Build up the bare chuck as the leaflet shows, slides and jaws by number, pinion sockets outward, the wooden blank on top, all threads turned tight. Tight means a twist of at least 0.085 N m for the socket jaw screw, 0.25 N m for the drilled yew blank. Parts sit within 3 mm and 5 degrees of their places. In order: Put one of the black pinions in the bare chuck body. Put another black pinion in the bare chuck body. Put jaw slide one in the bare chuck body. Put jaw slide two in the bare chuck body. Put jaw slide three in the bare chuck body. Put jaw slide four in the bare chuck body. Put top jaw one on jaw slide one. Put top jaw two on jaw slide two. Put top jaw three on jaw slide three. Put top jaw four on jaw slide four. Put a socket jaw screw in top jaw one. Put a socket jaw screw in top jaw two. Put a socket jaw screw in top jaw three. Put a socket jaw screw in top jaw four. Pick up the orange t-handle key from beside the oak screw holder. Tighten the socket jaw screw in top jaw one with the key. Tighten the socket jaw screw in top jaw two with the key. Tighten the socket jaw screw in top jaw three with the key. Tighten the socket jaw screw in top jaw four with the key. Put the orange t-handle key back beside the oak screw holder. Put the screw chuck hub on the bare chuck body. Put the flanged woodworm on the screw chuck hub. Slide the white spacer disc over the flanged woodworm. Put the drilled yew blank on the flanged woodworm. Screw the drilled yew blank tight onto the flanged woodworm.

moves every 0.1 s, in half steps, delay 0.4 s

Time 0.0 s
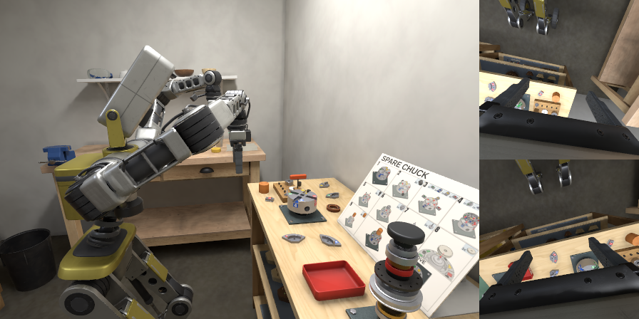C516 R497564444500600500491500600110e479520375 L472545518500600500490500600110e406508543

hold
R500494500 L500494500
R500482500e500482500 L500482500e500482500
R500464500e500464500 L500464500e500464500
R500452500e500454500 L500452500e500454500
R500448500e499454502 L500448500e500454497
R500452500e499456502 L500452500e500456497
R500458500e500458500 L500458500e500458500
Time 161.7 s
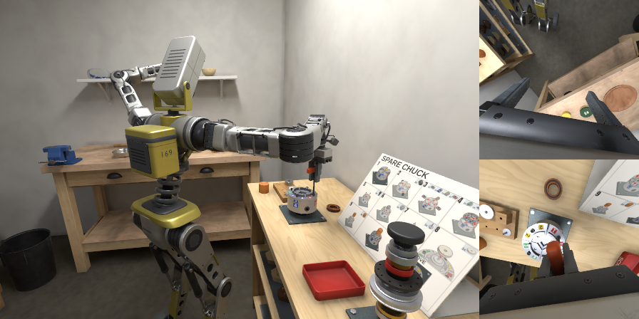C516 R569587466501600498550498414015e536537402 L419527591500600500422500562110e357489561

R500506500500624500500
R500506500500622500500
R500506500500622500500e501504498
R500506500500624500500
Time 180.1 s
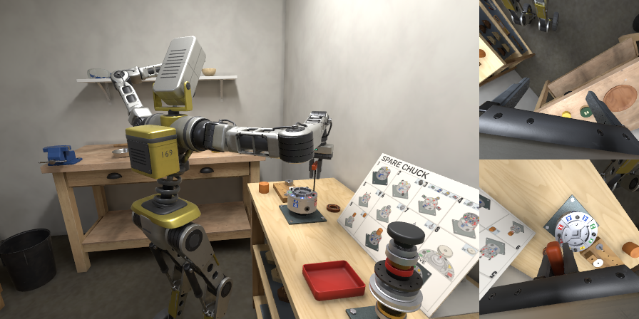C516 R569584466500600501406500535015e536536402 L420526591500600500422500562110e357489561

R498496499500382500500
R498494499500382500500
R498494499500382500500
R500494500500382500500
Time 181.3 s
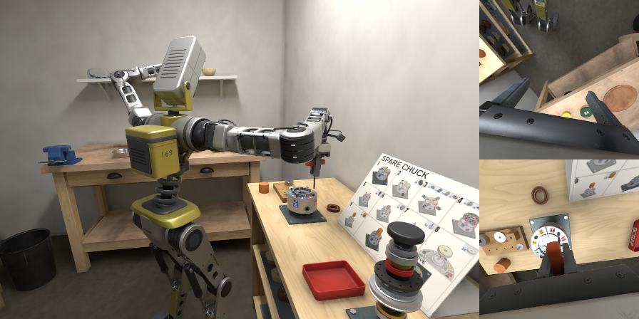C516 R569581466499600499520500402015e537537403 L420527591500600500422500562110e357489561

R500540500
R500522500500508500500
R500508500500548500500
R500504500500592500500e500504497
R500504500500616500500
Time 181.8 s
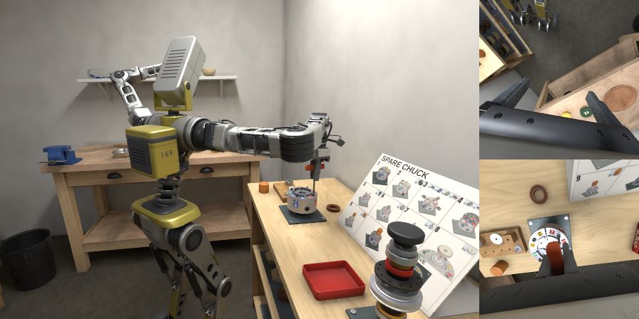C516 R569588466498600499520499402015e537537403 L420527591500600500422500562110e357489561

R502504501500620500500
R502504501500620500500
R502504501500622500500
R500504500500622500500
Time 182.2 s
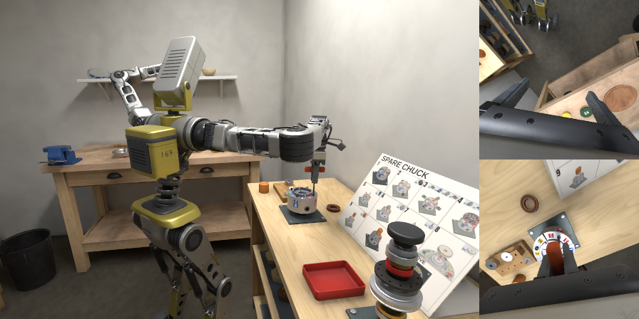C516 R569588466498600500466500406015e536537402 L420527591500600500422500562110e357489561

R500504500500620500500e498502496
R500504500500620500500
R502506501500622500500
R500504500502622501500
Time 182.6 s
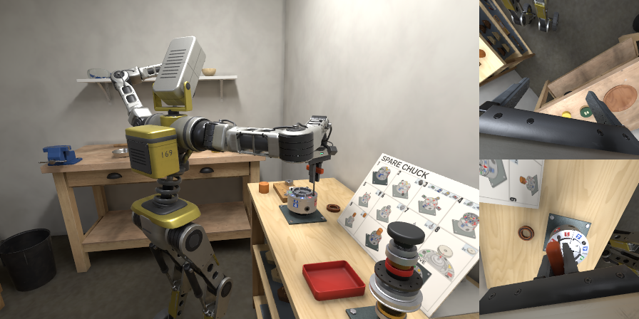C516 R569588467499600501410500455015e536536402 L420527591500600500422500562110e357489561

R500504500502620501500
R500504500500620500500
R500504500500622500500e504506501
R500504500502622501500
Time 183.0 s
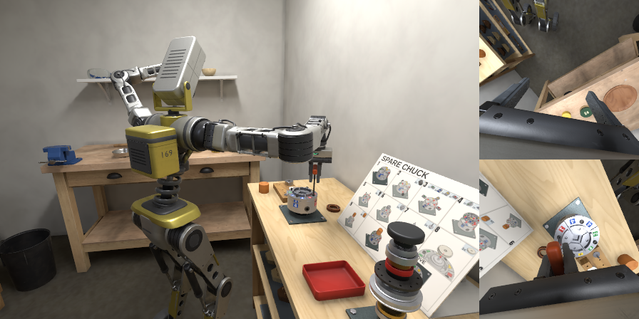C516 R569588467501600501408500540015e536536402 L420527591500600500422500562110e357489561

R500504500502620501500
R500504500502620501500
R500504500500622500500
R500504500500622500500
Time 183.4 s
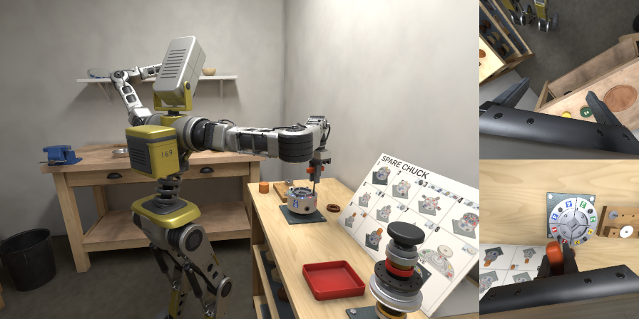C516 R569588466502600500472500596015e536537402 L420527591500600500422500562110e357489561

R500504500502612501500
R500504500502572501500
R500504500500530500500
hold
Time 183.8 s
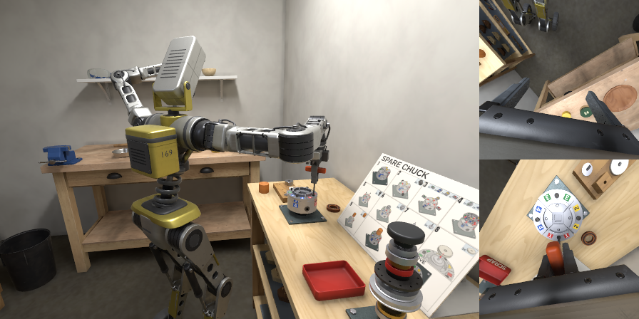C516 R569588466502600499555500583015e536537402 L420527591500600500422500562110e357489561

hold
R500504500502538501500
R500504500500578500500
R499504502500594500500
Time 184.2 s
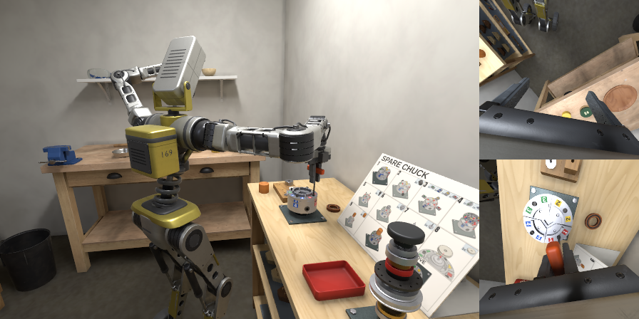C516 R569588466501600498585500553015e536536402 L420527591500600500422500562110e357489561

R499504502500590500500
R500504500502558501500
R500504500502524501500
Re501506498
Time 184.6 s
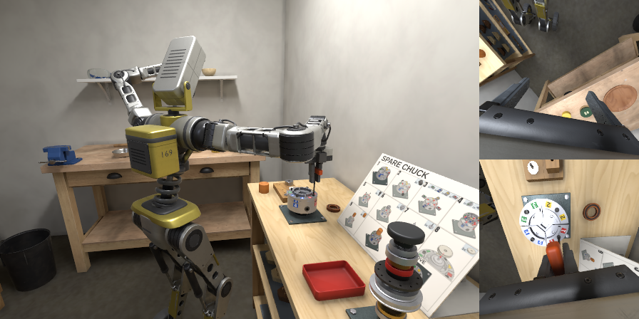C516 R569588466501600498598500520015e537536403 L420527591500600500422500562110e357489561

hold
hold
hold
R500496500
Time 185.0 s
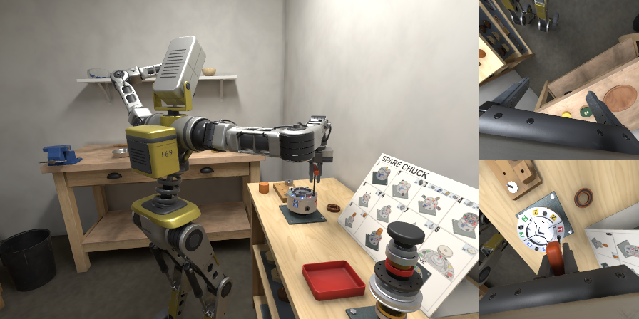C516 R569588466500600498599500485015e537536403 L420527591500600500422500562110e357489561

R500490500500492500500
R502486501500450500500
R502486501500406500500
R500488500500386500500
R500490500500382500500
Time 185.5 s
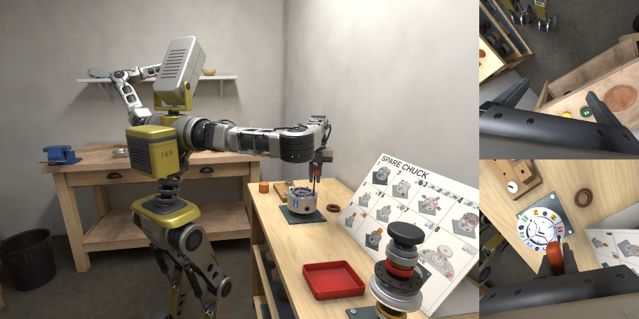C516 R569588466500600498599500486015e537537403 L420527591500600500422500562110e357489561

R500488500500380500500
R500488500500378500500
R502490501500378500500
R502490501500380500500e501504498
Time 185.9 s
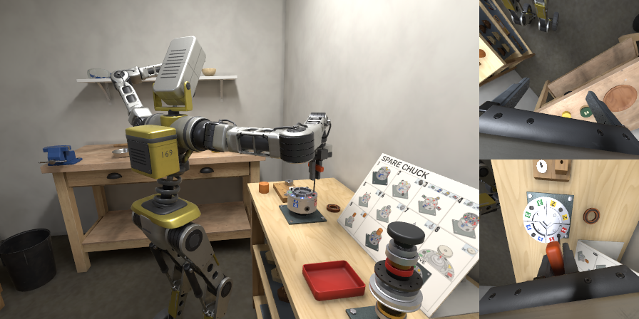C516 R569585466501600499587500550015e537537403 L420526591500600500422500562110e357489561

R500490500500380500500e502506501
R500490500500388500500e502504501
R500494500500428500500
R500498500500472500500
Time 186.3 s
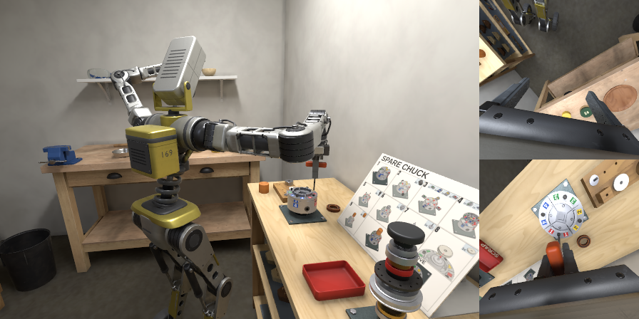C516 R569583466502600500506500600015e536537402 L420527591500600500422500562110e357489561

hold
R500500500
R500504500
R500524500
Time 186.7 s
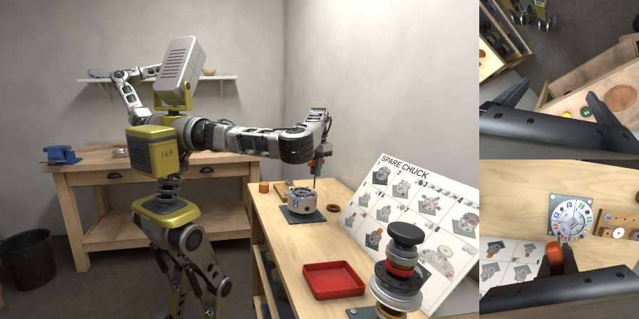C516 R569581466501600501454499589015e536537402 L420527591500600500422500562110e357489561

R500544500
R500540500
R499522502500506500500
R499508502498542499500
R499506502500580500500
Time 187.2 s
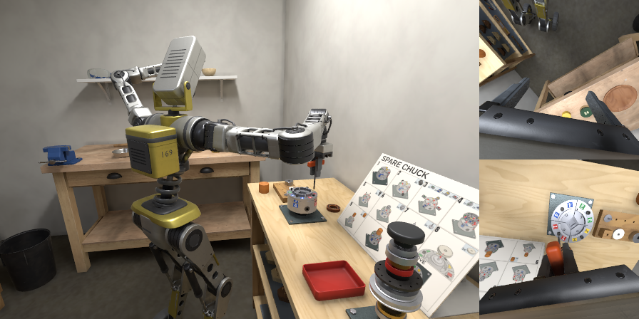C516 R569583466501600501454500589015e536537402 L420527591500600500422500562110e357489561

R500506500500602500500
R500506500500606500500
R500506500500606500500
R498506499503600500500
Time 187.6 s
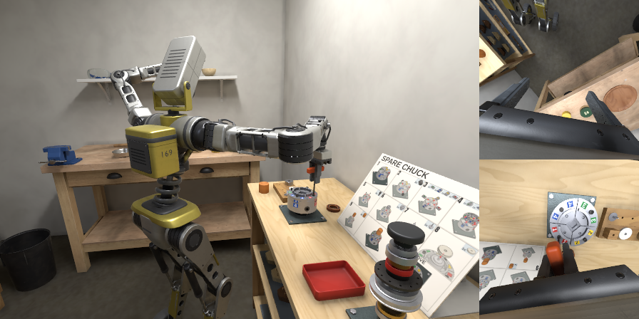C516 R569588466502600500465500594015e536537402 L420526591500600500422500562110e357489561

R500506500503564500500
R500506500500524500500
hold
hold
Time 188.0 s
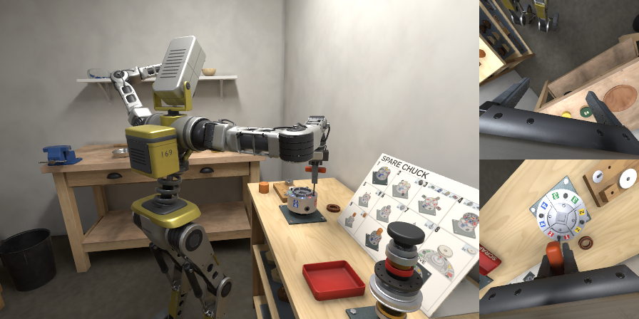C516 R569588466502600499537501593015e536537402 L420527591500600500422500562110e357489561

R500506500500540500500
R500506500500578500500
R500506500500594500500
R498506499502594501500e503506500
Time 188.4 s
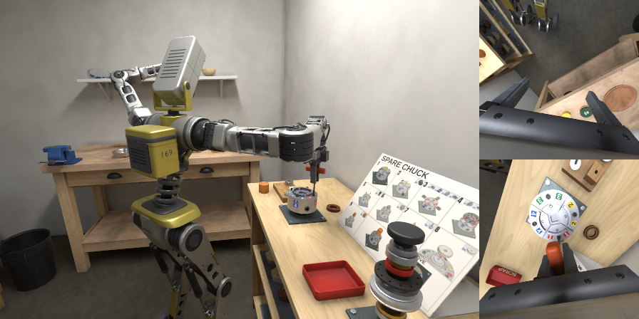C516 R569588466502600498562500579015e536536402 L420527591500600500422500562110e357489561

R498506499500594500500
R498506499500588500500
R500506500500558500500
hold
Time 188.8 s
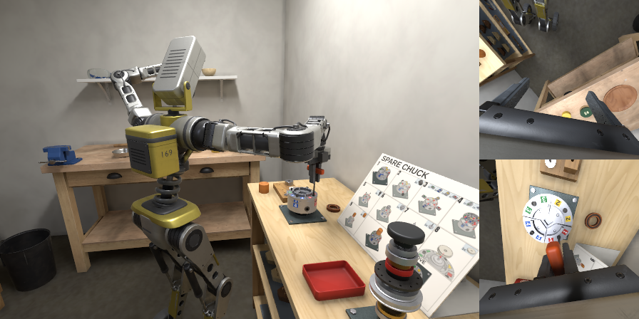C516 R569588466502600498589500545015e537536403 L420527591500600500422500562110e357489561

hold
hold
R500498500
R500492500500492500500
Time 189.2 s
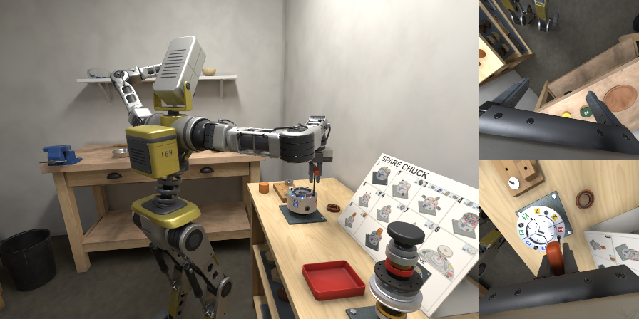C516 R569588466500600498599499489015e537537403 L420527591500600500422500562110e357489561

R500486500500452500500
R500484500500408500500
R500488500499386502500
R503490500499380502500
R502490501500380500500
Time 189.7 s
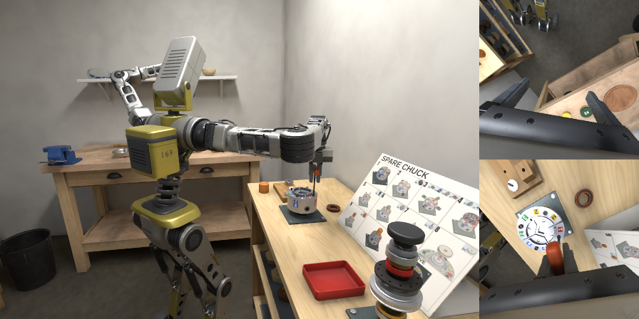C516 R569588466500600498599500490015e537537403 L420527591500600500422500562110e357489561

R502488501500380500500
R499488502500378500500e500504497
R500490500499378502500e498506496
R500490500499380502500e500504500
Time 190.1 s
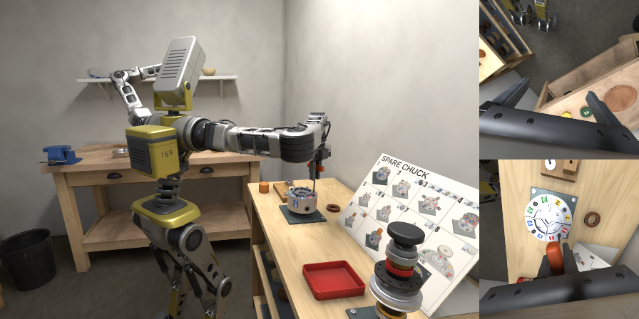C516 R569585466501600498580500560015e537537403 L420526591500600500422500562110e357489561

R500490500499388502500
R499494502500428500500
R499498502500472500500
R500500500
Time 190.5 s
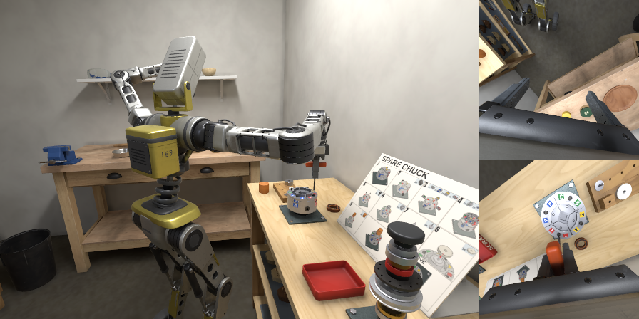C516 R569583466503600500504500600015e536537402 L420527591500600500422500562110e357489561

hold
R502504501
R500524500
R501542498503500500500
